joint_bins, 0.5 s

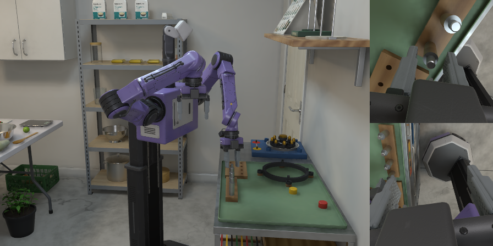R joints 152 73 67 120 65 147 -135, 345 -296 359, 0 0 -100, -81 -59 0, 94. L joints 140 -14 41 101 -17 -38 23, 427 -75 97, 11 -13 -99, -74 -68 0, 38. Torso joints 757. Base. Camera 1026 -1559 705, -48 84 -25, 87 49 0

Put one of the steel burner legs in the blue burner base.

128 128 128 128 128 128 128 255 117 128 127 126 110 133 138 102 128 128 128 128
